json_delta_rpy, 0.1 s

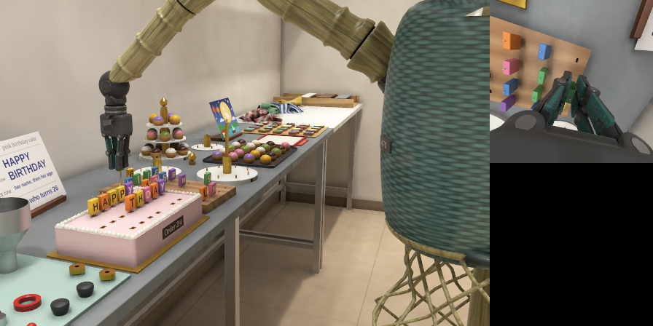R 840 -501 97, 1 0 -100, 90 -44 0, 11. Base. Camera 542 973 447, -5 -97 -23, -100 6 0

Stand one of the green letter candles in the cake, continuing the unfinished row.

{"arm": {"position": {"x": -2.3, "y": 10.6, "z": 19.8}, "grip": 0.00}}
